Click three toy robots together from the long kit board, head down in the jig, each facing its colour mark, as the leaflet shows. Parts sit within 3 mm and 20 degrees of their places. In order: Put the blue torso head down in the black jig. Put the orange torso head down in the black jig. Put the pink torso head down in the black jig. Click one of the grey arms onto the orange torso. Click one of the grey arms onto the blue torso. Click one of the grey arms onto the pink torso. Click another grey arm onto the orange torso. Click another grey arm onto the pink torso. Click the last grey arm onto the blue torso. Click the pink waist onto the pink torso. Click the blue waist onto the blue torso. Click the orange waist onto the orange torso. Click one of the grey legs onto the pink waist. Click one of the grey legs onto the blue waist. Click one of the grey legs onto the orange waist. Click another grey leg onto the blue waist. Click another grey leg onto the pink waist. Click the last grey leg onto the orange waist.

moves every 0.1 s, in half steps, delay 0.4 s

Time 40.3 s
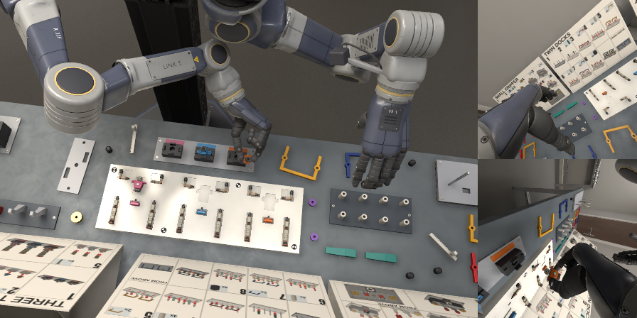C569 R512726337488557419599514495007t515531624i516560626m507545562r490542556l478542551e436656335 L563682322500600500512500599096t515512623i521394624m504394625r487393622l472396602e569697384

R494532507
R498526501
R499516502
R499508504
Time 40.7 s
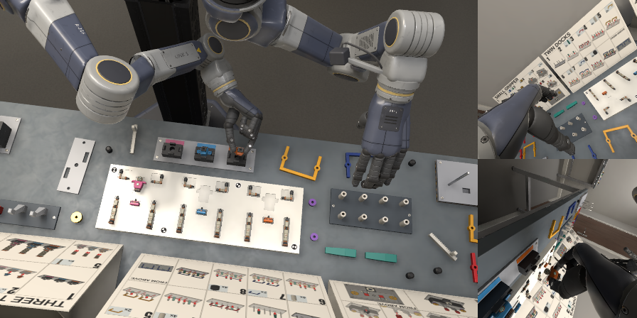C569 R508733344487538409599515492007t515531624i516560626m507545562r490542556l478542551e447663342 L563682322500600500512500599096t515512623i521394624m504394625r487393622l472396602e568697385

R498504501
hold
hold
hold
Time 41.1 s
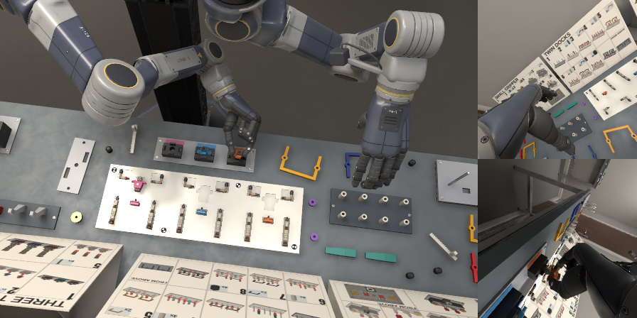C569 R508738344487538408599515492007t515531624i516560626m507545562r490542556l478542551e449667344 L563682322500600500512500599096t515512623i521394624m504394625r487393622l472396602e568697384

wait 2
R497500503498498499500
R495504505
R496506505500498500500t503516496r500501499e505498504
R497504503
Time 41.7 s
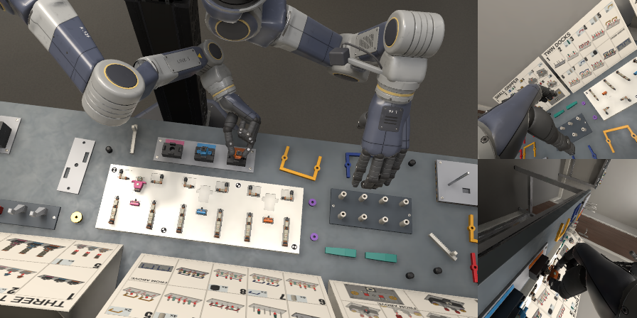C569 R508738344487538408599515492007t515531624i516560626m507545562r490542556l478542551e449668344 L563682322500600500512500599096t515512623i521394624m504394625r487393622l472396602e568697385

R499500502
R500500500
R501502498
R501500496498500499500
